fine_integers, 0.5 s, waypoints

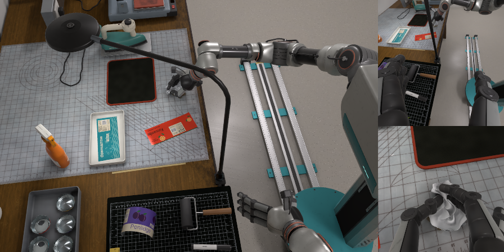R 674 -520 17, 61 -17 -78, -16 -98 9, 2, tips 0 -4 141, 23 6 145, 0 16 144, -23 104 128. L 460 136 295, 17 -81 -56, -98 -12 -12, 126, tips 0 76 145, 23 -74 147, 0 -74 147, -23 -74 147. Camera 708 529 1281, -5 -56 -83, -99 12 -2
67358,-51994,1716,28331,-1775,9813,209,0,-380,14116,2303,564,14467,0,1599,14385,-2303,10392,12789,46046,13552,29475,17262,-16345,10437,12610,0,7576,14485,2303,-7410,14652,0,-7410,14652,-2303,-7410,14652

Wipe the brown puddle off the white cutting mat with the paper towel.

67399,-49805,1566,28315,-1788,9813,0,0,622,13516,2303,408,14361,0,70,13713,-2303,10386,12796,46109,13529,29446,17262,-16342,10430,12610,0,7576,14485,2303,-7410,14652,0,-7410,14652,-2303,-7410,14652
